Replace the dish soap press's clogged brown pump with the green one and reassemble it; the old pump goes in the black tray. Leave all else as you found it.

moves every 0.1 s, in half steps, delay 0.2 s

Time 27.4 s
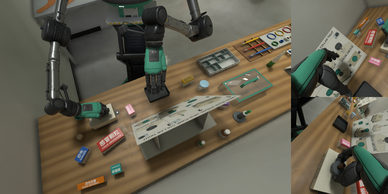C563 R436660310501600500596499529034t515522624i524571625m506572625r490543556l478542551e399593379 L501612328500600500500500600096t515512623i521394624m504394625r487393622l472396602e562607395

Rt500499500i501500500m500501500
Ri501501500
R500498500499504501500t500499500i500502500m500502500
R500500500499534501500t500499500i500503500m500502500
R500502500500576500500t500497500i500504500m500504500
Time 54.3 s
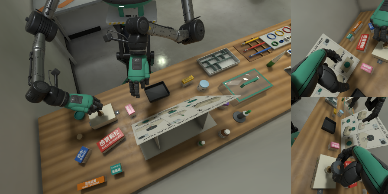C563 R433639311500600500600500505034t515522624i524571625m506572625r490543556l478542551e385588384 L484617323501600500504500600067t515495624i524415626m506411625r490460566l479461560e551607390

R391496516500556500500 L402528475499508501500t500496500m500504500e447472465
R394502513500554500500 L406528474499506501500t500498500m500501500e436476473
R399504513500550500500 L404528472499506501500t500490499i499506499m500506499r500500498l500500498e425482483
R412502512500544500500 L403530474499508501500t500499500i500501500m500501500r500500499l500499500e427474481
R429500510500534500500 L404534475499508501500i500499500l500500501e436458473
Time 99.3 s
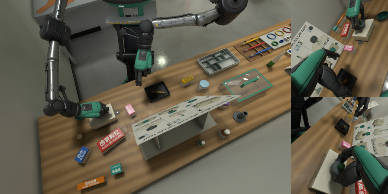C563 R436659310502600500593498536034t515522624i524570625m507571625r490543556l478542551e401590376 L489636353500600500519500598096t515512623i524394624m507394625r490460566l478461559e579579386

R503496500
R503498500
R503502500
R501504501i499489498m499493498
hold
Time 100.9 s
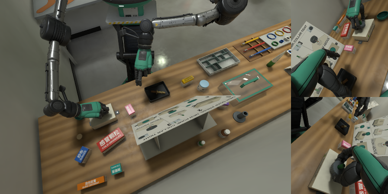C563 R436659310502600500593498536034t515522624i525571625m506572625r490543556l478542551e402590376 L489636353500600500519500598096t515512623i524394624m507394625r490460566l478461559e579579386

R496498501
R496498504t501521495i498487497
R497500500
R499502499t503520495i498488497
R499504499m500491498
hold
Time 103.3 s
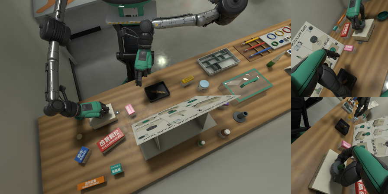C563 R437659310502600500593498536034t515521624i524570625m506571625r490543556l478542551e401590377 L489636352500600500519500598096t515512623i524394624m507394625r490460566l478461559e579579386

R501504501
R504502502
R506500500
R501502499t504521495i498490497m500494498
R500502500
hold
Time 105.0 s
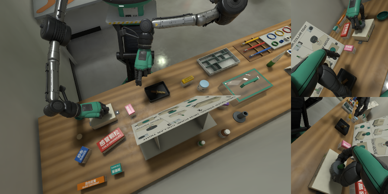C563 R436659310502600501593498536034t516522624i523570625m506571625r490543556l478542551e402590376 L489636353500600500519500598096t515512623i524394624m507394625r490460566l478461559e579579386

R500500497t501521495m500493498
R499502499
Rt500520495
R500504500i498489497
hold
R499502496
R500500497
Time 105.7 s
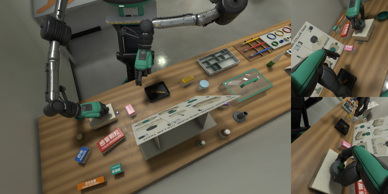C563 R436659310502600500593498536034t516522624i524571625m507571625r490543556l478542551e402590376 L489636353500600500519500598096t515512623i524394624m507394625r490460566l478461559e579579386

R499502499
R500502500t501522494i498487496m499491497
R500504500
hold
R499502499t501524493i498486496m500491497
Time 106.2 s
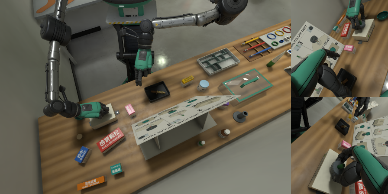C563 R436659310502600501593498536034t516522624i524571625m506572625r490543556l478542551e402590376 L489636353500600500519500598096t515512623i524394624m507394625r490460566l478461559e579579386

R497500497t501525493m500490497
hold
R499502499t501525493i498485496m500489497
R500502500
R500504500
hold
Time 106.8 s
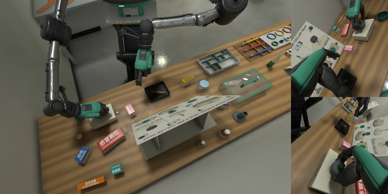C563 R436659310502600501593498536034t516523624i524571625m506572625r490543556l478542551e402590376 L489636353500600500519500598096t515512623i524394624m507394625r490460566l478461559e579579386

R499502499
R496500498
R497502500
Rt500524493m500490497
hold
R497504500
hold
R496502498
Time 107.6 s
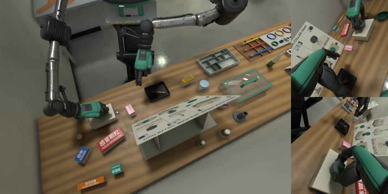C563 R436659310502600500593498536034t515523624i524571625m506572625r490543556l478542551e402590376 L489636353500600500519500598096t515512623i524394624m507394625r490460566l478461559e579579386

R497502500
hold
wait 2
R500504500
R497504500
R496500501
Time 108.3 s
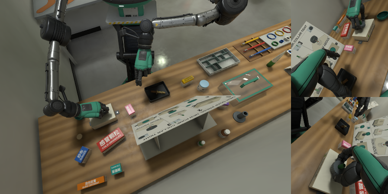C563 R436659310502600500593498536034t514523624i524571625m506572625r490543556l478542551e402590376 L489636353500600500519500598096t515512623i524394624m507394625r490460566l478461559e579579386

R494500500
R494500500t503524494m500488497
R496498501
R497498503
R497500503
R499502501t504522494i498486497m500489497
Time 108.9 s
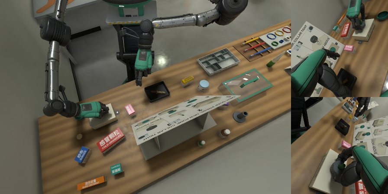C563 R436659310502600500593498536034t514523624i524571625m506572625r490543556l478542551e401590377 L489636353500600500519500598096t515512623i524394624m507394625r490460566l478461559e579579386

R499504501t504521494i498487497m500490497
R497506503
Rt503520495i498488497m500491497
R494502503
R496500504t504522494i499487497
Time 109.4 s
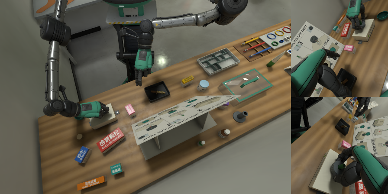C563 R436659310502600500593498536034t514522624i523571625m506572625r490543556l478542551e401590377 L489636353500600500519500598096t515512623i524394624m507394625r490460566l478461559e579579386

R498502504m500490497
R500504503t504523494
hold
R500504503i498487497
Rt504522494
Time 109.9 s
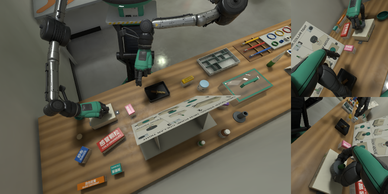C563 R436659310502600500593498536034t514522624i524570625m506572625r490543556l478542551e401590377 L489636352500600500519500598096t515512623i524394624m507394625r490460566l478461559e579579386

R500502506
hold
R498500504
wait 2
R500502503500514503500
R500502500501532504500
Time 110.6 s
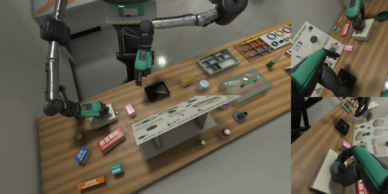C563 R436659311502600500593498536034t514522624i524570625m506572625r490543556l478542551e400590377 L489636352500600500519499598096t515512623i524394624m507394625r490460566l478461559e579579386

R499504501500564503500
R496504501499594501500
R496504501499608501500
R496506501500610500500
R497506503499606499500
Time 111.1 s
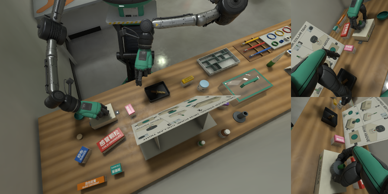C563 R436659310500600500600500493034t515522624i524570625m506572624r490543556l478542551e389597387 L489636353500600500519500598096t515512623i524394624m507394625r490460566l478461559e579579386

R497506503497598500500
R497506503500596500500e499530542
R498506504500598500500
R498506504499604501500
R498506504499610501500
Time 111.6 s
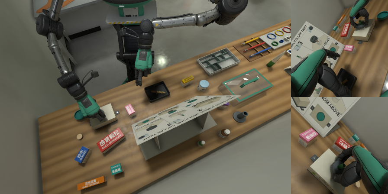C563 R436659310500600500553500415034t515522624i524571625m506572625r490543556l478542551e379602402 L489636353500600500519500598096t515513623i524394624m507394625r490460566l478461559e579579386

R500506503499612501500
R500506503501614501500
R500506503501614501500e601522467
R500504503500614503500
R500504506500592503500
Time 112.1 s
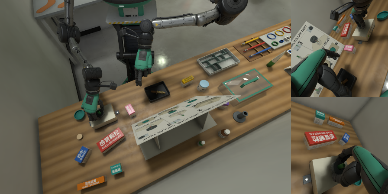C563 R436659310501600500458500409034t515523624i524571625m506572625r490543556l478542551e397615404 L489636353500600500519500598096t515513623i524394624m507394625r490460566l478461559e579579386

R500504506501548501500
R500504506501516501500
hold
hold
R498500504t501512497i499492498m500495499
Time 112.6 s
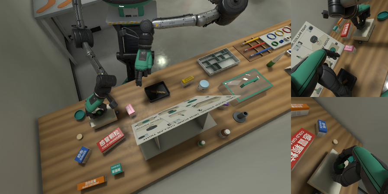C563 R436659311500600499413500451034t516522624i524571625m506572625r490543556l478542551e414615397 L489636352500600500519500598096t515513623i524394624m507394625r490460566l478461559e579579386

R498498504503498500500t500501500i500499500m500499500
Rt499499500i500501500m500501500
R497498503500492500500t499499500i500501500m500502500
R499500501500458500500t499499500i499502500m500502500
R499500501501422499500t499498500i499502500m500503500
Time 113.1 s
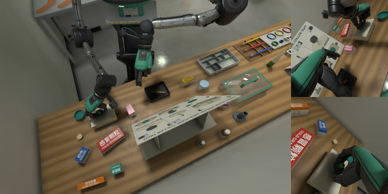C563 R436659311500600500413500451037t517521624i525573625m507573625r490543556l478542551e414615397 L489636352500600500519499598096t515513623i524394624m507394625r490460566l478461559e579579386

R497500500501402499500t499493500i500506500m500506500r500499502l500499501e404494536
R499500499500398500500t499494500i500506500m500504500r500500504l501498505
R500500500500398500500t499497500i500504500r500499504l500499503
R500500500501398499500i500501500r500497504l501499505
R501498499501398499500i500499500r500497504
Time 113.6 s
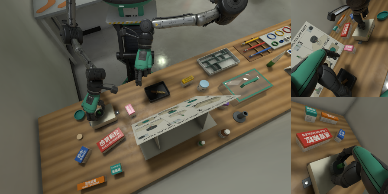C563 R436659311500600500462500407049t516515625i524579625m507579625r490542558l478541553e396614404 L489636353500600500519500598096t515513623i524394624m507394625r490460566l478461559e579579386

R499498499500398497500l501499503
R499498499500400497500r500500502l500500502
R497496497500404497500r500500502l500500501
R500496497501404499500l500500501
R501496499501404499500r500501502
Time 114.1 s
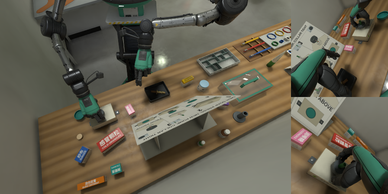C563 R436660311499600501552501415050t515514624i524579625m507579625r490540564l479540558e380603403 L489636353500600500519500598096t515513623i524394624m507394625r490460566l478461559e579579386

R501494499500402497500r500501501
R503496500501400499500
R503496500501398499500
R503496500501402499500
R501496501501432499500
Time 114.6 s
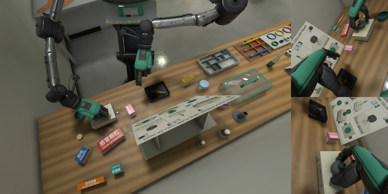C563 R436659311499600500599501487050t515514624i524579625m507579625r490540566l479540559e387597389 L489636353501600500519500598096t515513623i524394624m507394625r490460566l478461559e579579386

R501496501
R499498501500494503500
hold
Rt500502500i500498500m500499500
Rt500507500i500493500m500493500
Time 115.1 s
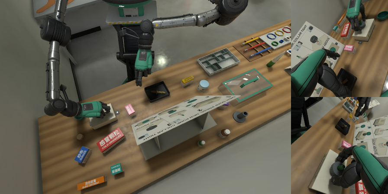C563 R437659311500600500593500536050t515514624i524579625m507579625r490540566l479540559e401591377 L489636352500600500519500598096t515513623i524394624m507394625r490460566l478461559e579579386

R500500497t500502500i500499500m500499500
R500500497500502500500t501512498i499495499m499495499r500500499l500500499
Rt500503500i500496500m500497500r499500500l500499500
R499500501500502500500t500499500i500495500m500496500
R501500501500504500500t500501500i500500501m500500501
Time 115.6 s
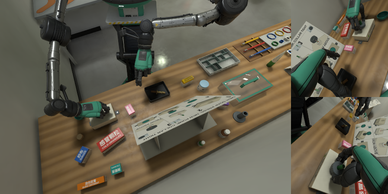C563 R437659310500600500594500535040t515520624i524575625m506575625r490540566l479540559e401590377 L489636352500600500519500598096t515513623i524394624m507394625r490460566l478461559e579579386

R500500500500534500500t501515497i499495499m500495499r500500498l501500499
R497502500499574501500t502528492i499489497m499489496r501500497l501500497
R499502501499596501500t503532490i498485496m499486495
R499500501499600499500r500500497l501501497e422526575
R499500501497600497500t504531490i498483495m500485495r500500497
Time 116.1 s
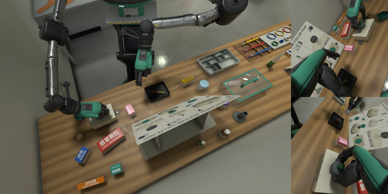C563 R436659310499600500600501509034t515522624i524572625m506572625r490540564l479539558e393595383 L489636352500600500519499598096t515513623i524394624m507394625r490460566l478461559e579579386

R500502500497598500500t504528491i498484496m500486495r500500497l501501498
R500502500499596499500t503526492m500487496r500500497l500500498e485530553
R500502500499594499500t503524493i498486497m500488496l500500498
R500502500497596500500t503523494i498487497m500489497r500501497l500500498
R499502499499600501500t503522494l500501498
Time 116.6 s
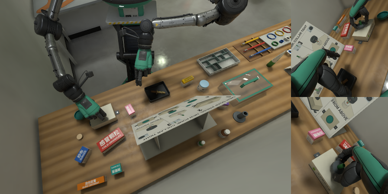C563 R436659310500600501569501427033t515523624i524572625m505571625r490540560l479540554e379601400 L489636353500600500519500598096t515513623i524394624m507394625r490460566l478461559e579579386

R499502499499602501500t502521495i498488497m500490497
R500504500499602501500t502520495r499501499
R500502500499602501500m501491497l500501499
R499502501499602501500r499501499
R499502501500602503500t502521494r500501499
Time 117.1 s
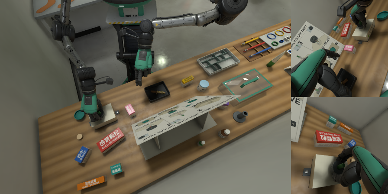C563 R436659310501600500485500401034t515523624i524572625m505571625r490541557l479541552e390612406 L489636353500600500519500598096t515513623i524394624m507394625r490460566l478461559e579579386

R499502501500602503500t502522494m500490497r500502499e593498452
R499500501500576503500
R499500501500536503500t502524493i498487497m499489496
R499500501
hold
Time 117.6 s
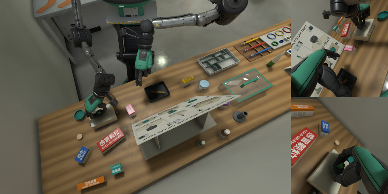C563 R436659311500600500415500448034t515523624i524572625m506571625r490543556l478542551e413615398 L489636352500600500519500598096t515513623i524394624m507394625r490460566l478461559e579579386

R499500501500500500500
hold
hold
hold
hold
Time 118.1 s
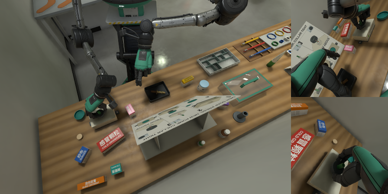C563 R436659311500600500412500452034t516523624i524572625m506571625r490543556l478542551e414615397 L489636352500600500519500598096t515513623i524394624m507394625r490460566l478461559e579579386

Rt500514497i499492498m500494498
R499500501500498500500t500501500i500499500m500499500
Rt500499500i500501500m500501500
R499500501501490501500t500499500i500502500m500502500
R500500500501456501500t500499500i500502500m500502500
R499502499500420500500t500498500i500503500m500503500
R497502500500402500500t499494500i500505500m500506500r500499502l500499501
R499500501501396499500t499494500r500498506l501498506e402482530
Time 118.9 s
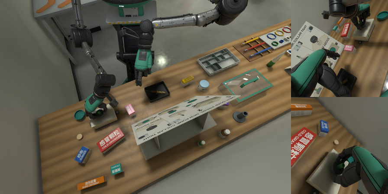C563 R436659311500600500420500441039t516520624i524574625m506573625r490543556l478542551e411615399 L489636352500600500519500598096t515513623i524394624m507394625r490460566l478461559e579579386

R501498499501396499500t499496500m501503500r500499504l500499504
R501498499501398499500t499499500r500497504l500499503
R501498499501398499500r500498504l500500502
R501498499500398497500
R499496499500400497500l501500502
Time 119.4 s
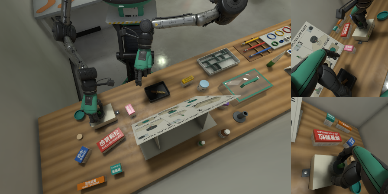C563 R436660310499600501498501400050t515514624i524579625m506579625r490541561l478540555e388611405 L489636353500600500519500598096t515513623i524394624m507394625r490460566l478461559e579579386

R500496500500402497500r500500502
R501494499500402497500l500500502
R501496499500402497500r500501501
R503494497500402497500l500500501
R504496499501400499500
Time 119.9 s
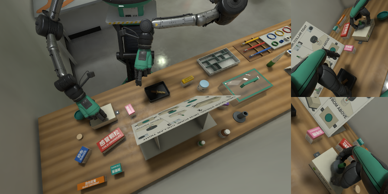C563 R436660311498600501578502438050t515514624i524579625m507579625r490539565l479540558e380600398 L489636353501600500519500598096t515513623i524394624m507394625r490460566l478461559e579579386

R503496500501398499500
R503496500501402499500
R504494502501432499500
hold
hold
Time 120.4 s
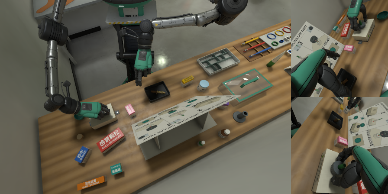C563 R436659310500600500597500524050t515514624i524579625m507579625r490540566l478540559e397593380 L489636352501600500519500598096t515513623i524394624m507394625r490460566l478461559e579579386

hold
R497500500
hold
Rt500505500i500495500m500496500
R501500499t500510500i500490500m500490500
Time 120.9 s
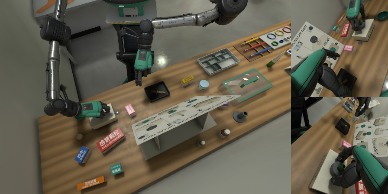C563 R436659311500600500594500535050t515514624i524579625m507579625r490540566l478540559e401590377 L489636353501600500519500598096t515513623i524394624m507394625r490460566l478461559e579579386

Rt501506500i499497500m500497500
Rt501500500i500499500m500499500
R500500500t500505499i500496499m500497499
R500500500499502501500t501518496i499489498m499490497r500500498l501500498
R500500500499518501500t502530491i498484496m499485495r500500497
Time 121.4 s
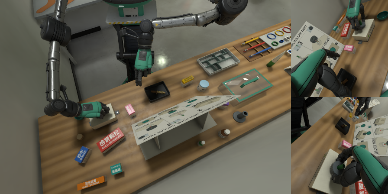C563 R437659310500600500594500535039t515519625i524574625m507574625r490540566l478540559e401590377 L489636353500600500519500598096t515513623i524394624m507394625r490460566l478461559e579579386

R499500499500554500500t503532490i498484496m499485495r500500497l501500497
R499500499500586500500i498483496r500500497
R497500500497600500500r500500497l500500498
R497502500497600500500t503529491i498484496r500500497l500500498e428522572
R497502500499598499500t503526492i498485496m500488496r500500497l500500498
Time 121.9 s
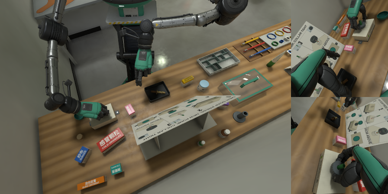C563 R436659310499600501600501500033t515522624i524571625m506570624r490540562l479540556e391596385 L489636353500600500519500598096t515513623i524394624m507394625r490460566l478461559e579579386

R499504499499596499500t502522494i498487497m500489497r500501497l500501498e471524556
R499504499497596500500t502520495i498488497m500490497l500501498
R497504500499596501500t501520495m500491497r500501498l500501498e512540541
R497504500499598501500t501519496i499489498m500492498
R499504499499602501500r499501499l500501499
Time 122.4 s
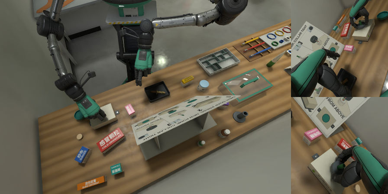C563 R436659310500600500562500422034t515522624i524571625m506570625r490541558l479541553e380602401 L489636353500600500519500598096t515513623i524394624m507394625r490460566l478461559e579579386

R499504499499602501500
R499504501499602501500t502520495r500501499
R499504501500602500500
R499504501501602501500t502519496i498490498r500501499
R499502501501602501500e587500455
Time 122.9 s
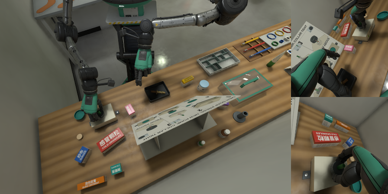C563 R436659310500600499476500403034t515521624i524570626m506570625r490542556l478542551e393614406 L489636353500600500519500598096t515513623i524394624m507394625r490460566l478461559e579579386

R500502503500594503500
R500502503500556503500
R500502503501520501500
hold
Rt502518496
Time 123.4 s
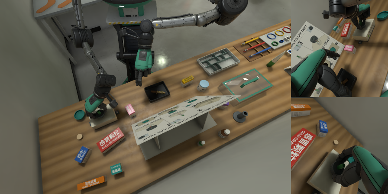C563 R436659310500600499413500450034t515521624i523571626m506570625r490543556l478542551e414615398 L489636352500600500519500598096t515513623i524394624m507394625r490460566l478461559e579579386

Rt501512497i499493498m500495498
Rt500504500i500498500m500499500
Rt499500500i500501500m500501500
R499502501500498500500t499499500i500501500m500501500
R499502501500488500500t500498500i500502500m500502500
R500500500500452500500t500498500i500502500m500503500
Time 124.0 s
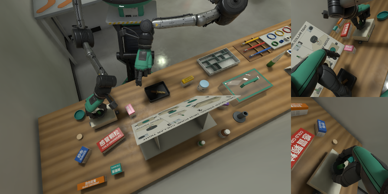C563 R436659310500600500413500452037t515520625i524572626m506571625r490543556l478542551e415615397 L489636353500600500519500598096t515513623i524394624m507394625r490460566l478461559e579579386

R500500497503416500500t500494500i500507500m500506500r500499502l500499501e417500532
R499500499503400500500t500495500m500506500r500499504l501498503
R500500500501398499500t500497500l501498506
R500500500501398499500r500499506
R501498499501398499500e415460509
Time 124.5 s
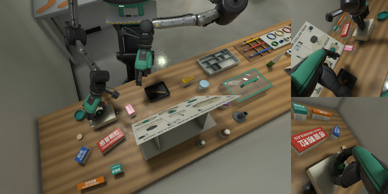C563 R436660310499600501447500415049t515514625i524579626m506578625r490542558l478541552e401615403 L489636353500600500519500598096t515513623i524394624m507394625r490460566l478461559e579579386

R501496499500398497500r500501503l500500502
R500496500500398497500r500500502l500500502
R499496499500400497500r500500502
R497496497500404497500i500499500
R500496497501404499500r500499501
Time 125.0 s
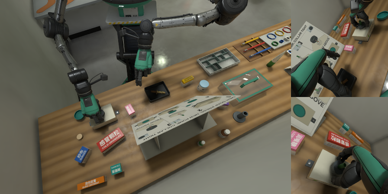C563 R436660310499600501537501407051t515514625i524580626m506579625r490541564l479540558e381605404 L489636353500600500519500598096t515513623i524394624m507394625r490460566l478461559e579579386

R503494497501404499500
R504494499501402499500
R503496500501400499500
R503496500501398499500
R503496500501402499500
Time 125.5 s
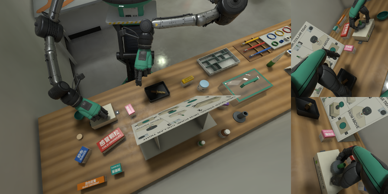C563 R436660310498600500596502471050t515514625i524579626m506579625r490540566l479540559e384598391 L489636353501600500519500598096t515513623i524394624m507394625r490460566l478461559e579579386

R503496500501436499500
R501498501501474501500
hold
hold
R499498499500502500500t500502500i500497500m500498500
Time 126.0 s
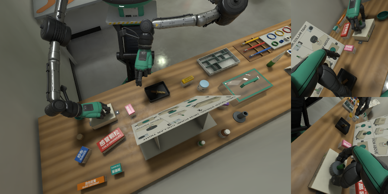C563 R437660310500600500593500536050t515514625i524579626m506579625r490540566l479540559e401590377 L489636352500600500519500598096t515513623i524394624m507394625r490460566l478461559e579579386

Rt500508500i500494500m500492500
R501498499500502500500t500511500i500494500m500495500
Rt500505500i500493500m500495500
R499500501500502500500t500500499i500498500m500499500
R500500503500508500500t501512497i499493498m500494498r500500499l500500499
